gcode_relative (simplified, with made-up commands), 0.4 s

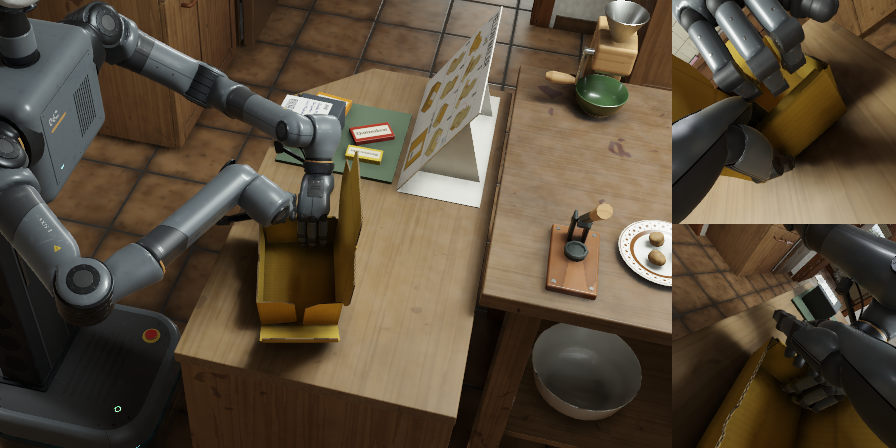R 534 -7 882, 15 4 -99, -21 98 1, 0, tips 67 95 80, 27 80 105, 6 83 113, -16 77 105. L 585 67 821, 4 -1 -100, -14 99 -2, 10, tips 16 -41 123, 25 -69 127, 6 -66 127, -14 -65 122. Base. Camera 861 -1195 2179, -12 69 -72, 98 21 4

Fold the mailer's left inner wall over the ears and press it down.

T1 G91 G1 X-7.0 Y-47.4 Z52.0 A-0.6 B2.1 C-4.2 S0.0
T1 M100 (middle) 0.0 -0.3 -2.6
T1 M100 (ring) 0.2 1.1 0.1
T2 G91 G1 X-0.4 Y8.7 Z0.4 A-0.2 B0.0 C-3.8 S0.0
T2 M100 (thumb) 1.0 -5.1 -0.7
